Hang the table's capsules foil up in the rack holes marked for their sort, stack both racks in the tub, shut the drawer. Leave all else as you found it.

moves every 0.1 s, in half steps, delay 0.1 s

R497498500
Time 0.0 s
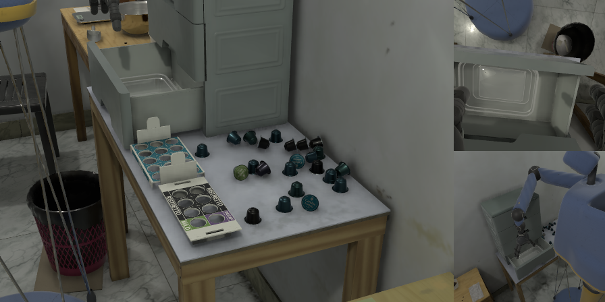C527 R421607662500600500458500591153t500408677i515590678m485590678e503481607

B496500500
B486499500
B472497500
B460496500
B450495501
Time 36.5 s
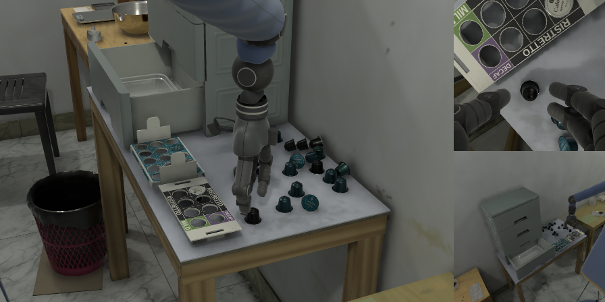C527 R514659515500600500530500595050t500463677i515535678m485536679e479521427

Re502500505
hold
hold
R499518502t500505500i500496500m500495500
R499534502t500513500i500488500m500487500
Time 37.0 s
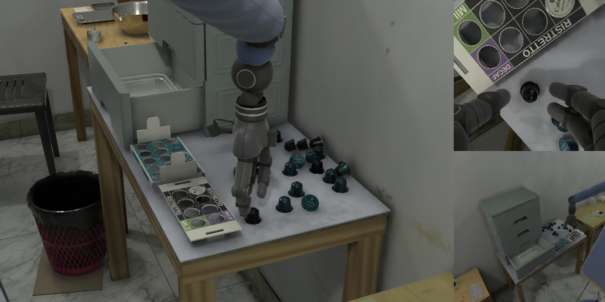C527 R514661515500600500530500595049t500464677i515535678m485535679e479522428

R497534501i500488500m500487500
R499524502t500512500i500488500m500487500
R497512501t500503499i500498499m500497499
Rt500506498i500496499m500495498
Rt500505498i500497499m500496498
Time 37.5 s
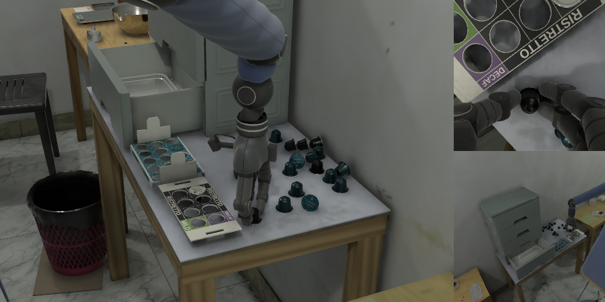C527 R514668515500600500530500595023t500478676i515522678m485522678e480525429

hold
Rm500495499
R497494501
R497482501
R497464501i500499500e499484493
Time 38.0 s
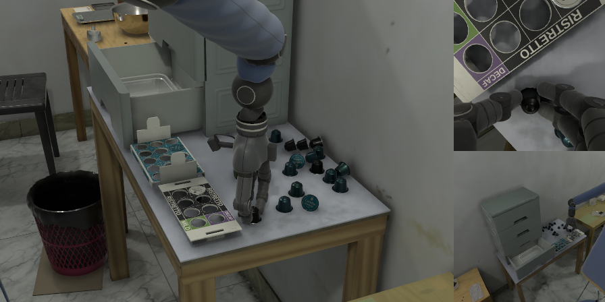C527 R514666515500600500530500595019t500479676i515519677m485522678e479525429

R496450500503502499500e497472486
R493444501505508498500e490474472
R478460506516520494500e471496440
R467480512529532488500
R456494512542544487500
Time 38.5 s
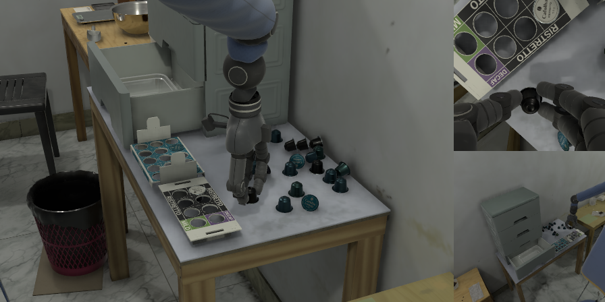C527 R510656517506599512543487589019t500479676i515518677m485522678e473521416

R450494516550550488500
R446496516555550492500
R447496517558548496500e408526397
R450496516560546501500e413524412
R453498515561542504500e423526429
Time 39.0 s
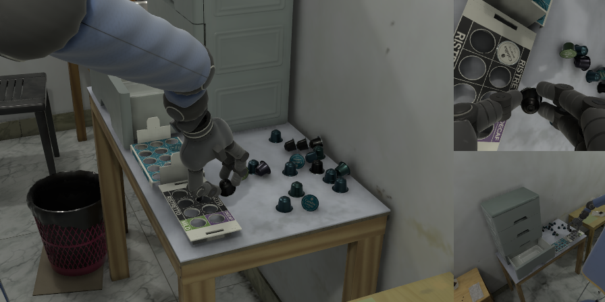C527 R497655523526583550574450545019t500479676i515518677m485522678e451529388

R453498513560538506500e439526449
R454498511562534508500
R454498511563532511500
R452502511564528513500
R454502511563524515500
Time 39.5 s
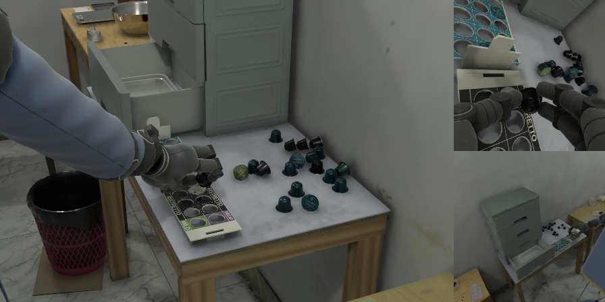C527 R486654527540550577586450488019t500479676i515518677m485522678e439538380

R456502512562520517500e498572521
R461504510555514514500e504572528
R473508508538508507500
R484512502520504504500
R491512501
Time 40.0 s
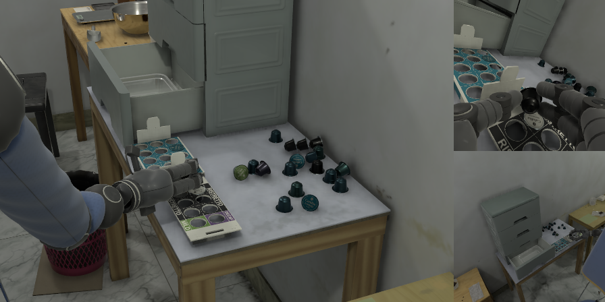C527 R478655530545522587588470462019t500479676i515518677m485522678e439553385

R495508502
R497504503
hold
R498498499
hold
hold
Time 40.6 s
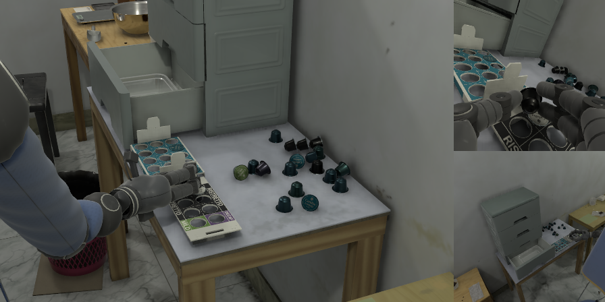C527 R478656530545521587588470462019t500479676i515518677m485522678e440554386

R497506501t500502500
R497514501t500501500m500498500
R496510498t500499500i500501500m500501500
R495502496t500498500i500502500m500502500
Rt500497500i500504500m500503500
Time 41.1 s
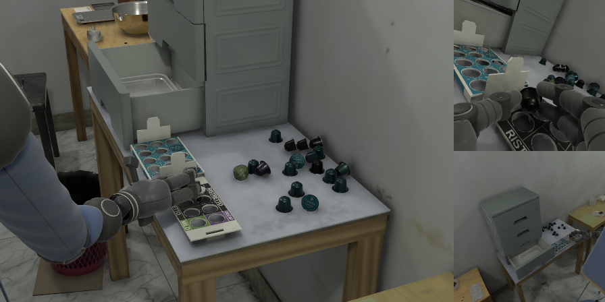C527 R477659529545521587588470462021t500478676i515519677m485523679e440556387

R497494501t500496500i500505500m500504500
R497490501t500489500i500512501m500511500
R497484501t500488500i500513501m500511500
R497474501
R499462502t500495500i500506500
